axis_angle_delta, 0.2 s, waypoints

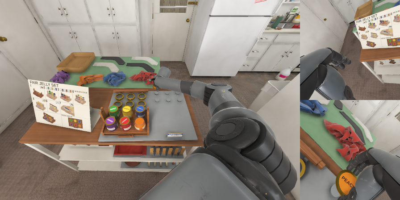R 679 -501 103, 3 -2 -100, 91 -41 3, 58, tips 17 10 124, 27 84 125, 6 84 125, -13 41 60. L 416 421 444, 0 0 -100, -100 0 0, 96, tips 17 13 122, 29 -106 123, 6 -107 125, -18 -107 121. Base. Head -35 46. Camera 116 -46 693, 57 -40 -72, -57 -82 0

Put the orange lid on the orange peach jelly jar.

right position: -1.3 2.2 4.6; rotation: 0.05 0.06 1.00 3.8; gripper: 4.3; thumb: 0.0 0.4 0.0; index: 0.0 -0.2 0.0; middle: 0.0 -0.1 0.0; ring: 0.0 0.0 0.0
left position: 0.0 0.0 0.0
base: 0.0 0.0 0.0
head: 0.1 0.0
